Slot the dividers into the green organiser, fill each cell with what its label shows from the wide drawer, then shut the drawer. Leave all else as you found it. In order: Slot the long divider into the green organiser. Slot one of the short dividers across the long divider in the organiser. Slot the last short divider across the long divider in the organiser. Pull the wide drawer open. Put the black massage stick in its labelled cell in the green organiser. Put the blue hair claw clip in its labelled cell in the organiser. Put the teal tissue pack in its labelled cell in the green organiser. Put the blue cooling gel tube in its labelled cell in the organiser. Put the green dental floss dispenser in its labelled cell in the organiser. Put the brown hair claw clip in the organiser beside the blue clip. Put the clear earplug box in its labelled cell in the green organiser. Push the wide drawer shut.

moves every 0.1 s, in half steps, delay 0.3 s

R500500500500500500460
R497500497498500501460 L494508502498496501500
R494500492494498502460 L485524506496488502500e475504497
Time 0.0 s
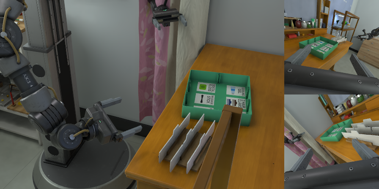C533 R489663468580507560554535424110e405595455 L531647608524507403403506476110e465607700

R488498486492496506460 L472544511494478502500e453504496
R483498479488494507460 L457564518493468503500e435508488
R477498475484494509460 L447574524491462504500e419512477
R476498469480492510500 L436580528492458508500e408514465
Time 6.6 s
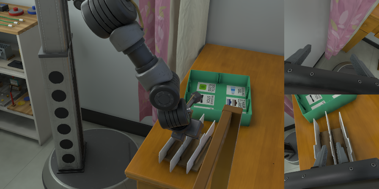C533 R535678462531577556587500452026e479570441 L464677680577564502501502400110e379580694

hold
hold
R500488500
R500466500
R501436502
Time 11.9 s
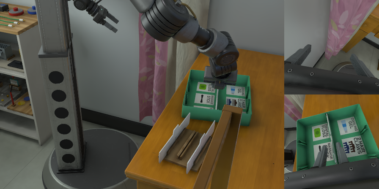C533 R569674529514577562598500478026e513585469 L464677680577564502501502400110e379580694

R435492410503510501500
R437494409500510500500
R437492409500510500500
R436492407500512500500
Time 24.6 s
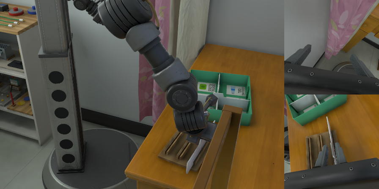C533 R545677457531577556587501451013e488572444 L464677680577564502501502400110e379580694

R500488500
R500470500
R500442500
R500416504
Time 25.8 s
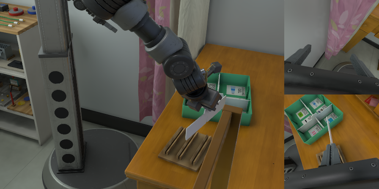C533 R551659472542577548575500433002e479557435 L464677680577564502501502400110e379580694

R533502590500540500500
R534502592500540500500
R534504592500542500500
R531504591498542501500
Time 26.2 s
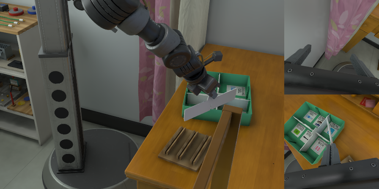C533 R557659490554577535554500416002e480564438 L464677680577564502501502400110e379580694

R531504591498540501500
R532502588497540499500
R531502591499540498500
R530502589500540500500
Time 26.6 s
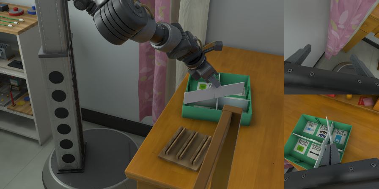C533 R564660509561577518528500404002e485577446 L464677680577564502501502400110e379580694

R529504587500540500500
R529504587500540500500
R523502577498534501500
R517500558498526501500
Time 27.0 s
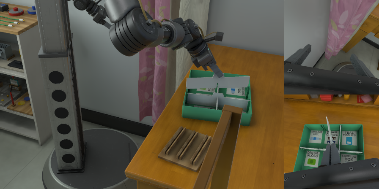C533 R570660526564577501502500400002e492592462 L464677680577564502501502400110e379580694

R511500537499516498500
hold
R501500502500502500500
hold
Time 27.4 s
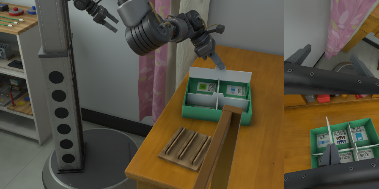C533 R574661540562577487480500402002e501602480 L464677681577564502501502400110e379580694

hold
R502514499
R502528499
R502536499
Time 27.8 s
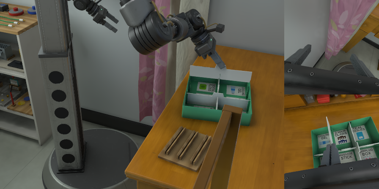C533 R574661541562577486479500402002e504602482 L464677680577564502501502400110e379580694

R500534500
R500532500
R500534500
R500538500
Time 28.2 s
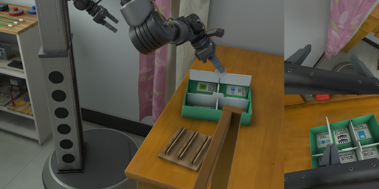C533 R575666541562577486479500402002e504602483 L464677680577564502501502400110e379580694

R498542501
R498540501
R498536501
R500522500
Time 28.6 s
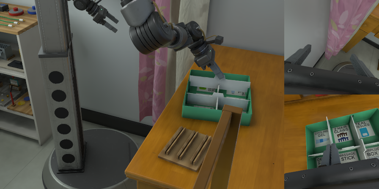C533 R575673541562577486479500402002e504603486 L464677680577564502501502400110e379580694

hold
hold
R500504500500500500500
hold
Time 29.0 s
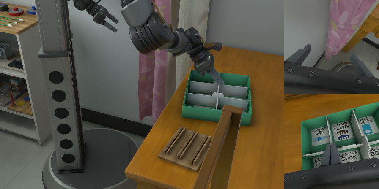C533 R575679541562577486479500402002e504605488 L464677680577564502501502400110e379580694

hold
R500504500500500500524
hold
hold
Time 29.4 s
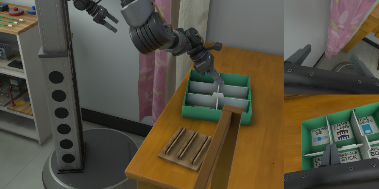C533 R575679541563577486478500402002e504605488 L464677680577564502501502400110e379580694

hold
hold
R501502502
R499490503
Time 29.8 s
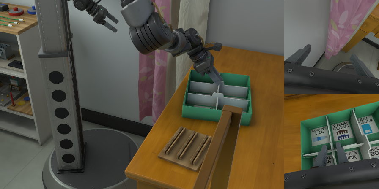C533 R575679541563577486478500402026e504605488 L464677680577564502501502400110e379580694

R493470503
R499446498503496501500
R512428493505486502500
R534424482508476503500
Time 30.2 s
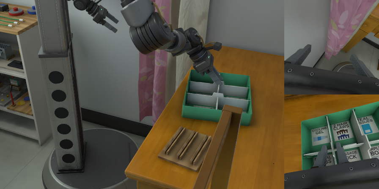C533 R574678541563577486479500402026e504605488 L464677680577564502501502400110e379580694

R552430474510468504500
R560442467510462504500
R559446465510460504500e503474464
R549448461511460500500
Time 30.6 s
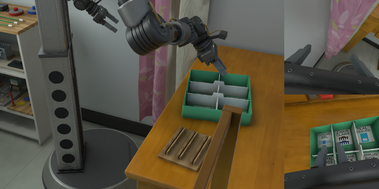C533 R578665539562578496489503401026e502602481 L464677680577564502501502400110e379580694

R533450460511462495500
R514458460509464490500
R497464460508468484500
R476476462510476477500
